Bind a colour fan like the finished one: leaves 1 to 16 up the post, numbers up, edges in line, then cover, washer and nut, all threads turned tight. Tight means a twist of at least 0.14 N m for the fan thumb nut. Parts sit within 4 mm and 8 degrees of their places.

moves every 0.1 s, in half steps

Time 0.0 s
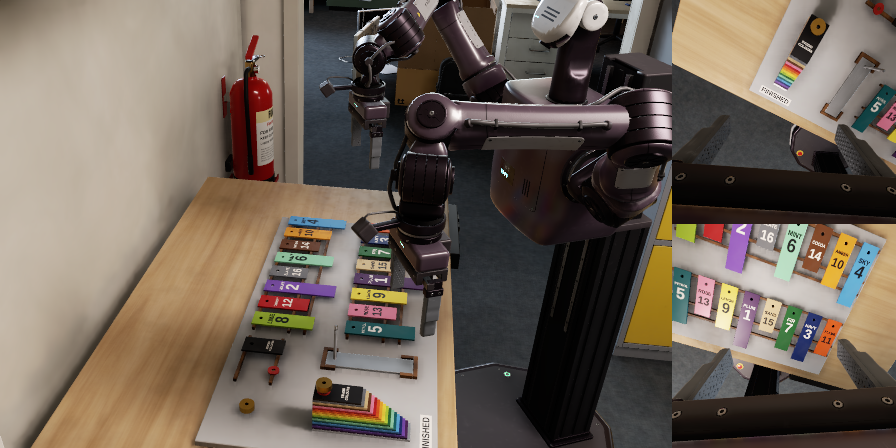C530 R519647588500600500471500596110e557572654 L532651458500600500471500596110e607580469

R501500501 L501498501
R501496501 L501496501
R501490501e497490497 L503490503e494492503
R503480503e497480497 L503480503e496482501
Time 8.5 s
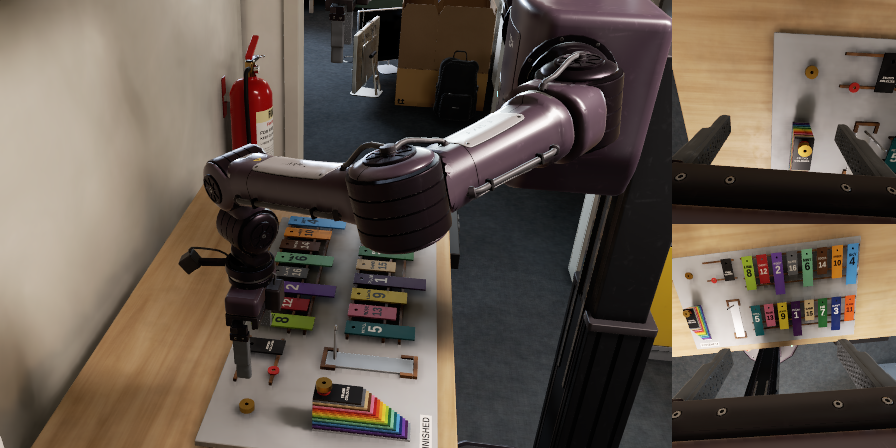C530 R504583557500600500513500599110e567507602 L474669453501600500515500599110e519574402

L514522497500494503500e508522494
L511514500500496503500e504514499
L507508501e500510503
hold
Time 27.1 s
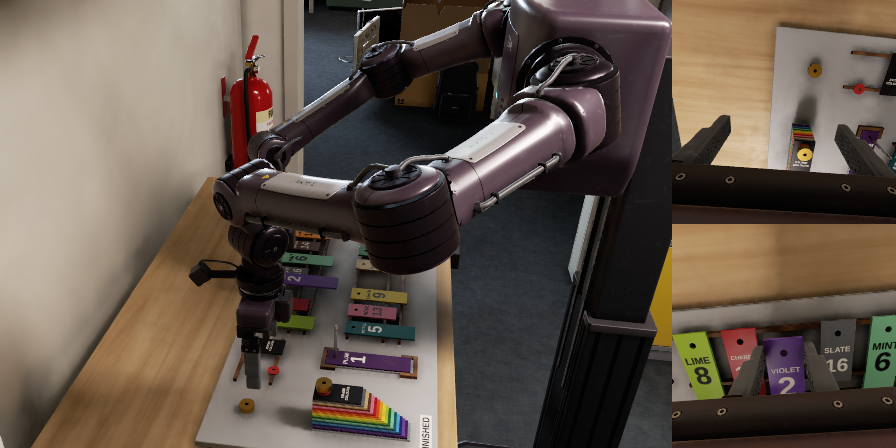C530 R473705554501600500512500599039e528599586 L477673453500600500511500599110e522578400

R547452429496500496500e499486513
R553460417494500497500e496492501
R554468413496500496500
R554470413494500494500
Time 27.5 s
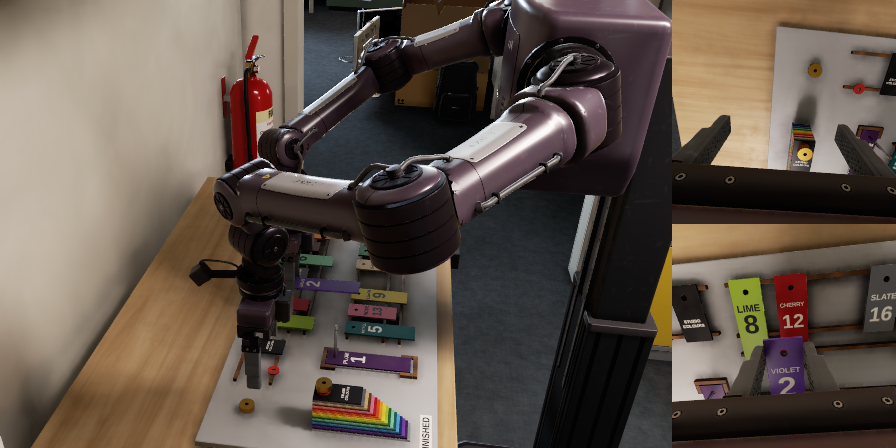C530 R484697536503600496512503599039e529597589 L477673453500600500511500599110e522578400

R553470415494500494500
R553470415494500497500
R556474414494500497500
R556480414494500494500e490506462
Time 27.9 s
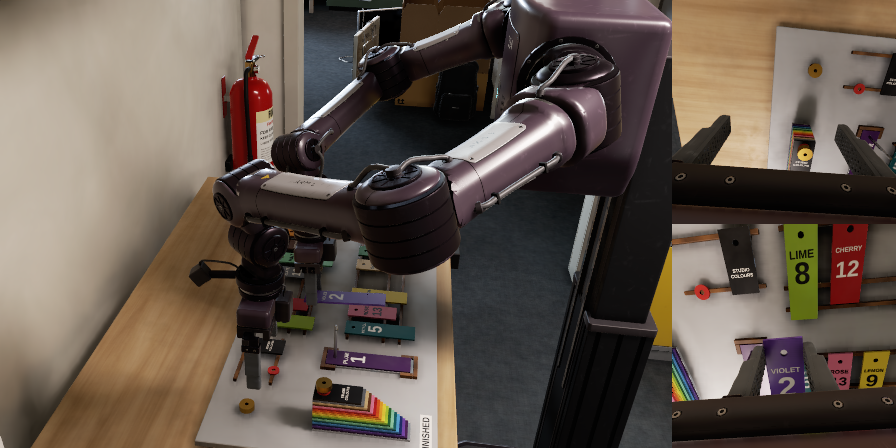C530 R496691517506599492512507599039e528599584 L477673453500600500511500599110e522578400

R551488419494498494500
R544498429494498497500
R535508447496500499500
R521514470
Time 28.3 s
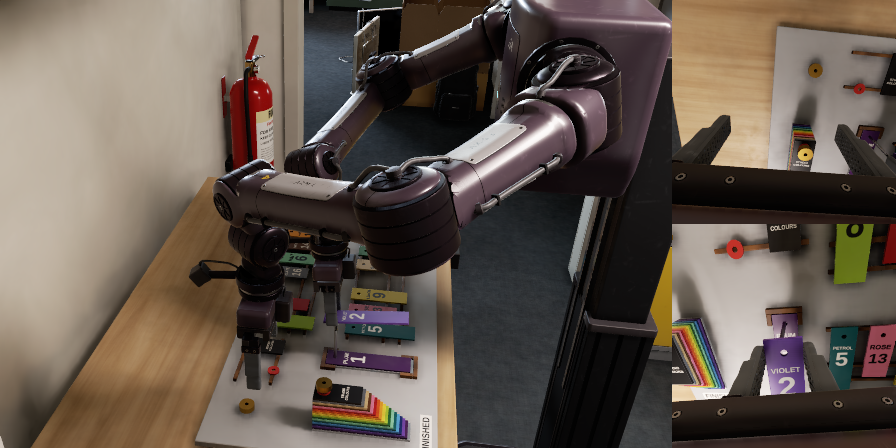C530 R504691502508599489512510599039e527602576 L477673453500600500511500599110e522578400

R513514487499500499500
R506508497
R501506501
R501506501
